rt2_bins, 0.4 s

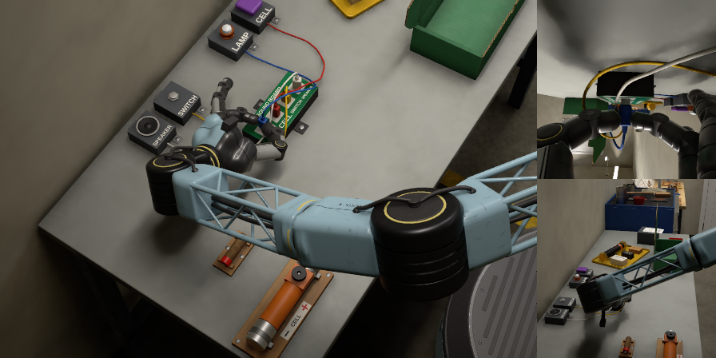R 744 97 57, -15 -86 -49, 98 -18 1, 11, tips 0 -20 157, 30 93 177, 0 15 160, -30 93 177. Camera 338 886 1456, 22 -43 -88, -91 -41 -3

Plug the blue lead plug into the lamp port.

0 127 127 127 128 128 128 255 128 136 123 128 129 128 128 116 118 128 129 127
